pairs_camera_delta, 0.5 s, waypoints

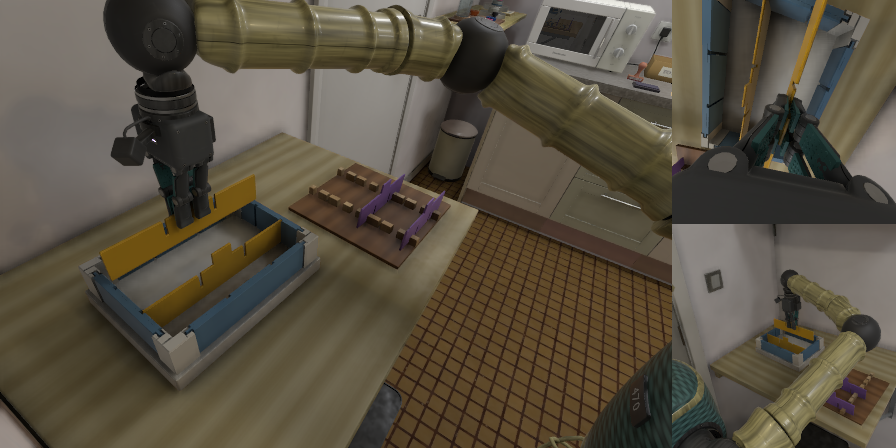R -210 -22 517, -10 77 63, -80 -44 41, 3. Camera 471, 10 -77 -63

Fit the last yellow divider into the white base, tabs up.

position x=-1 y=+8 z=+6 rotation rx=+0.1 ry=-0.1 rz=-0.2 grip=-3
